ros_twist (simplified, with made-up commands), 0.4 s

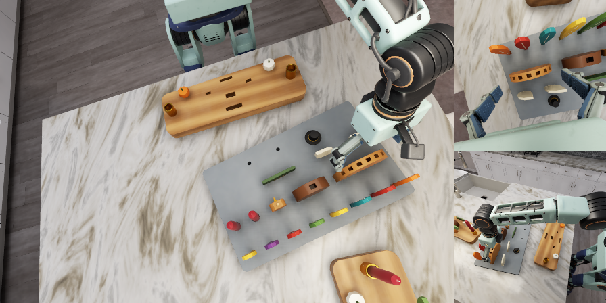R 677 320 114, 16 4 -99, 25 -97 0, 138. Camera 811 76 700, -33 -11 -94, 16 97 -17

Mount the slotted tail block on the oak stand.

twist: {linear: {x: 0.003, y: 0.000, z: -0.030}, angular: {x: 0.00, y: 0.00, z: 0.00}}
gripper: {position: 0.138}
